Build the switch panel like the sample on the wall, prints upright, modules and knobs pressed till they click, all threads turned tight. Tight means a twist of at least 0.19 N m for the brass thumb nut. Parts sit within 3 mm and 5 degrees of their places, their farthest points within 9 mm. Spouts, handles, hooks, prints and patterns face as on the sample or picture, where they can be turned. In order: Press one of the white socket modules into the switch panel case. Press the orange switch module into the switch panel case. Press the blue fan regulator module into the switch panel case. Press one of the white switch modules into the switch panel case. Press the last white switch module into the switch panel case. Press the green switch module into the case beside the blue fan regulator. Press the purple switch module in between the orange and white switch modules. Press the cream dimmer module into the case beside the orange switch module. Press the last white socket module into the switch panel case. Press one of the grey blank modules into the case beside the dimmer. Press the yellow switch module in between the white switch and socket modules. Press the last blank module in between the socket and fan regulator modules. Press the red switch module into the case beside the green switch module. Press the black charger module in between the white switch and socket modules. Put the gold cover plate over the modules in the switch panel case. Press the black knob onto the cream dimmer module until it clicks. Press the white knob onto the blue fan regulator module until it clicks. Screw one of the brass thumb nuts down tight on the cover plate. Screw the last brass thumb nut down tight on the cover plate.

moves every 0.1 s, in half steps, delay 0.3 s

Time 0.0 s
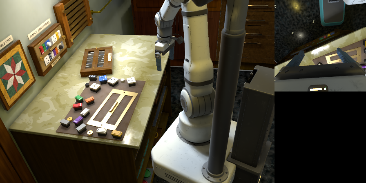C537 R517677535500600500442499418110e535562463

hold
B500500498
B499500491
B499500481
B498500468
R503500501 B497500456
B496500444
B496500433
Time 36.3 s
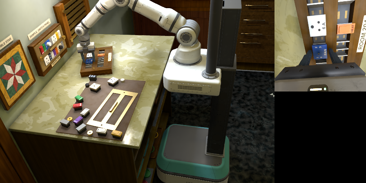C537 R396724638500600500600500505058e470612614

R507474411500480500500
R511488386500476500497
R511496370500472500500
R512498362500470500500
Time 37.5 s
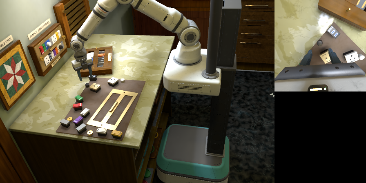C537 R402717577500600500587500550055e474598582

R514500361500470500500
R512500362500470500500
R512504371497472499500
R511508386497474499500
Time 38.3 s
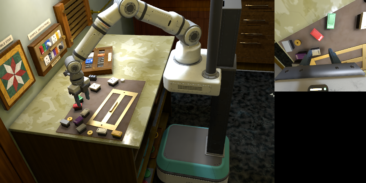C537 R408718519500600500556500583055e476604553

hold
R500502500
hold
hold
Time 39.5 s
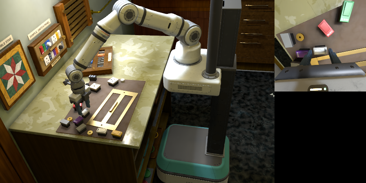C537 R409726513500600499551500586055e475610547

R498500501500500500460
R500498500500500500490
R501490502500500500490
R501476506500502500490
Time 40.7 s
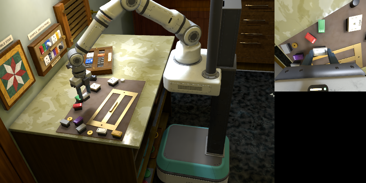C537 R410712533499600499563501577046e479598558

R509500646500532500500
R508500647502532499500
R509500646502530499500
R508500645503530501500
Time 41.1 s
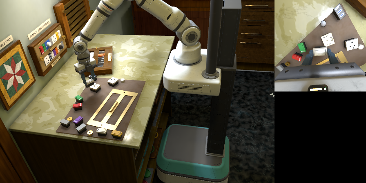C537 R411711563500600499579501561046e481591573

R509500646501532502500
R507500646500532500500
R507500646502532499500
R508500645502532499500
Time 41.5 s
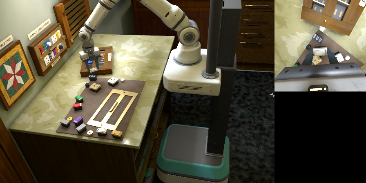C537 R413711590500600499590500544046e482589588

R509500637502530499500
R508502624500526500500
R505508598501520502500
R503514567503514501500
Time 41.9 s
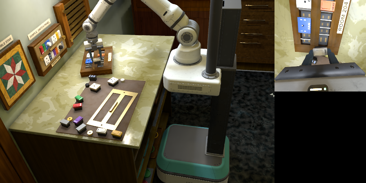C537 R414711624500600499598500520046e482591604

R502512536502508499500
R501508513
hold
R500500500
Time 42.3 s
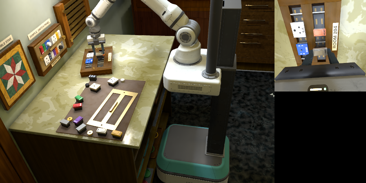C537 R415713642500600500600500507046e482595615

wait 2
R502506499500502500500
R502512496
R502520496
R502522499
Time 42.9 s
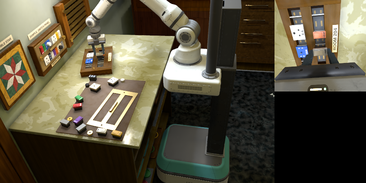C537 R415714643500600500600500506046e482596616

R502522499501500502500
R500520500
R500522500
R500526500
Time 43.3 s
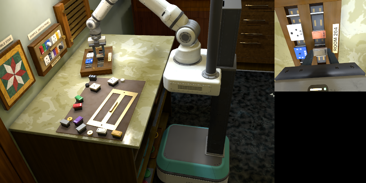C537 R415718643500600500600500505046e481598616

R502530499
R500534500
R500530500
R500532500
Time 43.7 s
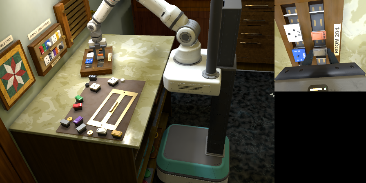C537 R415722643499600500600501505046e479599617

R500532500
hold
hold
R500512500
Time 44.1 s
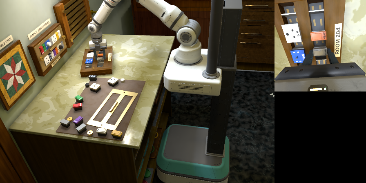C537 R415723643499600501600501505046e478601617

R502502499499500498512
R502500499
hold
hold
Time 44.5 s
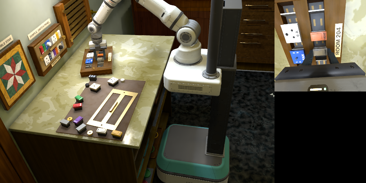C537 R415724643499600500600501505046e478601617

R500496500
R500490496
R500480488500502500500
R505470468
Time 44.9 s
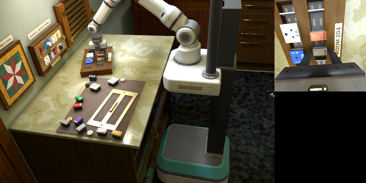C537 R415724643500600500600500505058e479601617

R507466443500504500500
R510474412500504500500
R512488387500506500504
R515498372500506500500
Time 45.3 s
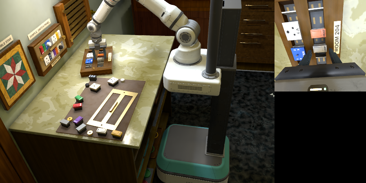C537 R416720640500600500600500504058e480598615

R515500365500508500500
R514500363498508501500
R514500363497508499500
R516500362499506498500
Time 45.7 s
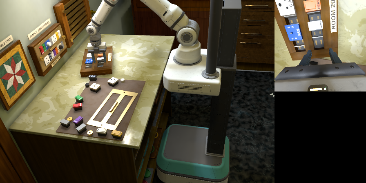C537 R418717618500600500600500500062e482591603

R516500362500506500500
R515500360498508501500
R514500363498508501500
R514500363497508499500
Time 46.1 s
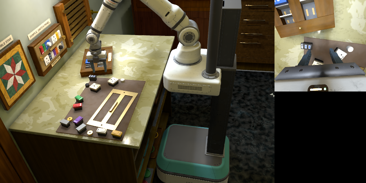C537 R422717590500600500600500495062e483588588

R514500363499506498500
R515500360500506500500
R515500360498508501500
R514500363498508501500
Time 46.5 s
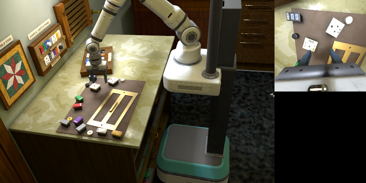C537 R425717561499600500599501489062e485587573

R514500363497508499500
R514500363497506499500
R514500363500506500500
R514498363500508500500
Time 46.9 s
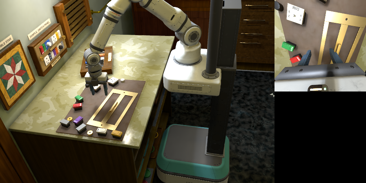C537 R428717532499600501599501484062e487590558

R514500363498508501500
R513504373497506499500
R512510387497506499500
R509514414
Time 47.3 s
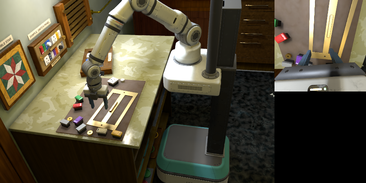C537 R431717507500600501598501480062e489595543

R506518441500504500500
R503514469
R500510488
hold
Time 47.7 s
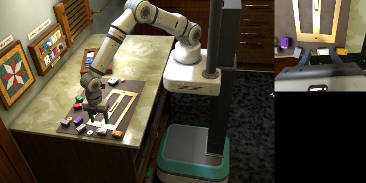C537 R435719481500600500597500475062e490604531

hold
R500500500
hold
hold
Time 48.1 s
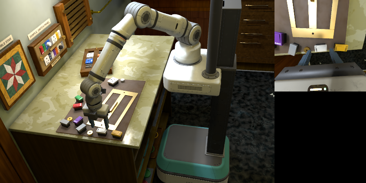C537 R435721476500600500596500474062e490607528

R504506500
R506512499498500501500
R504524500
R501530502
R500528500
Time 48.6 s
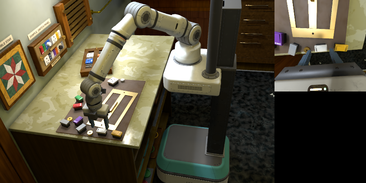C537 R435722476500600500596500474062e490607528

R500516500500500500460
R500506500500500500460
R500502500500500500460
R500500500500500500460
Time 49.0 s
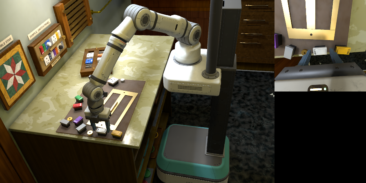C537 R436727476500600500596500474062e489610527

R500500500500500500460
R501500502500500500490
R500498500500502500490
R501490502500502500490
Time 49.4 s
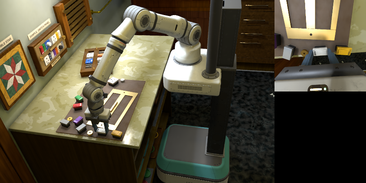C537 R436728476500600500596500474047e489610527

R499476507500502500500
R496452525500510500500
R490430547500520500500
R485428580500532500500
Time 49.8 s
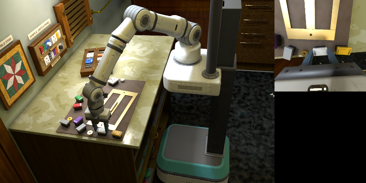C537 R436727476500600500596500473046e489610527

R480438608500542500500
R475462627499550498500
R472482638499556498500
R471496643502558499500
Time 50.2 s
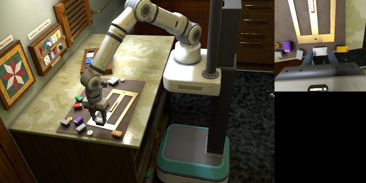C537 R434715486499600499592500460046e491600534

R472500642502558499500
R472500642502558499500
R472500642500558500500
R470500641501556502500
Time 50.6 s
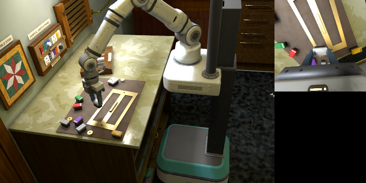C537 R428710513500600499570499429046e490591550

R472500642502556499500
R471500640502558499500
R471500640500558500500
R472500642501558502500
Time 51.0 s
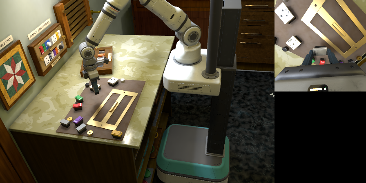C537 R422710543500600499535499406046e487587565

R472500642502558499500
R471500640502558499500
R471500640500556500500
R472500642501556502500
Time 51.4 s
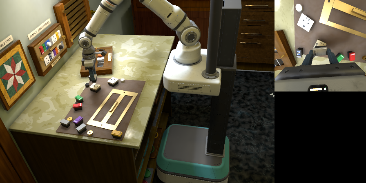C537 R415710572500600499494499400046e484588580

R472500642500558500500
R470500641502558499500
R470500641502558499500
R472500642503556501500
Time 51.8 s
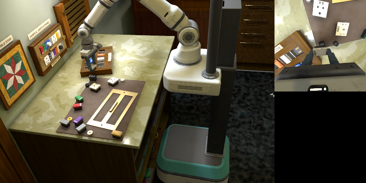C537 R409711601500600499454499411046e480591595

R472500642501556502500
R471500640501558502500
R470500639500558500500
R474502632500554500500
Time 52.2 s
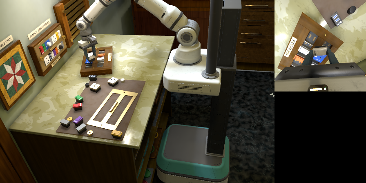C537 R404711627500600499425500434046e477599609

R477508621501548502500
R483514592503538501500
R487518562503526501500
R491514533500514500500
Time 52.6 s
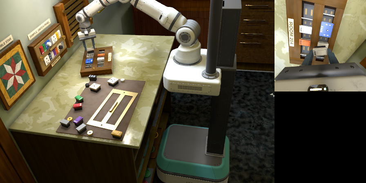C537 R397711660500600499404500474046e474613624

R496510514500506500500
R499504503
hold
hold
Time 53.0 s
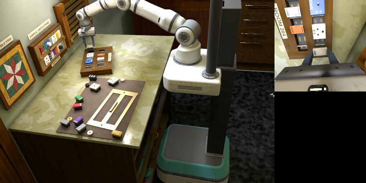C537 R394714674500600499400500494046e471625632

hold
R500504500
R500510500
R500516500
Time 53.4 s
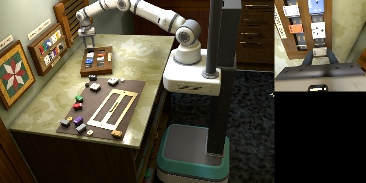C537 R394715675500600500400500495046e471626632

R501518502
R502518499
R502520499
R500522500
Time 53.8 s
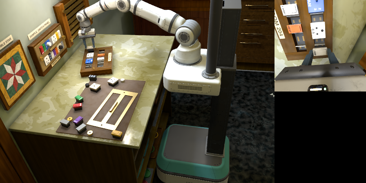C537 R394717675500600500400500495046e471627633

R500526500
R499528498
R499536498500498500500
R499532498
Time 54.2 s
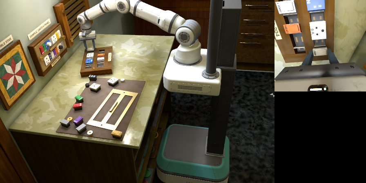C537 R394721675500600500400500495046e470629633

R499530498
hold
R499530498
hold
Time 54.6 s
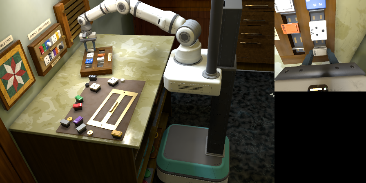C537 R394723675499600500400499494046e470630633

hold
R499536498
R499542498
R499546498
R499544498
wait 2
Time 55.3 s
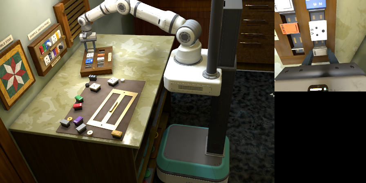C537 R394724675499600500400499494046e470631633

R502520499
R502504499500500500512
R502500499
hold
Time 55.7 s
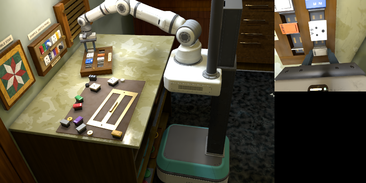C537 R394724675500600500400500494046e469632633

hold
R500498500
hold
hold
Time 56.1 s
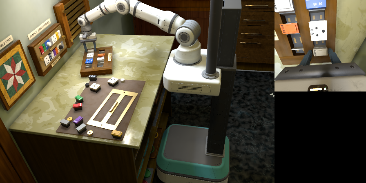C537 R394724675500600500400500494055e470630633

R500490496
R499480487500502500500
R500472463500508500500
R501470437500512500500
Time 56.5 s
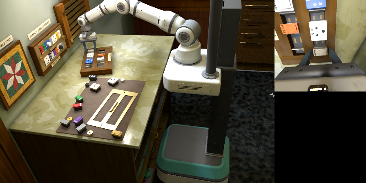C537 R394724675500600500400500494058e470630633

R501480405500516500500
R501490380500520500504
R500498362498524501500
R502500357498524501500
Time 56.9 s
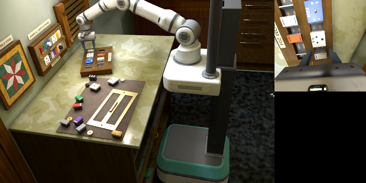C537 R394719665500600500400500500058e471623629

R501500355500524500500
R501500355500524500500
R501500355497524499500
R502500357497524499500
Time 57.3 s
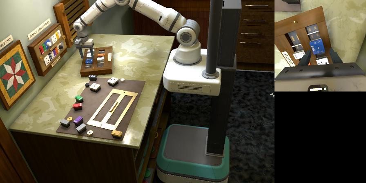C537 R394718637499600500401499517062e471611615

R500498358500526500500
R501500355500526500500
R501500355498524501500
R502500357498524501500
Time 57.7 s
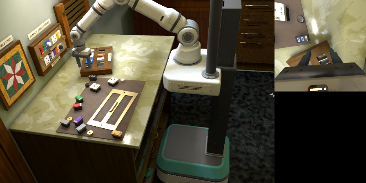C537 R395718607500600500406500534062e470605600

R500498358498526501500
R500500358498526501500
R499502365500522500500
R500504378499520498500
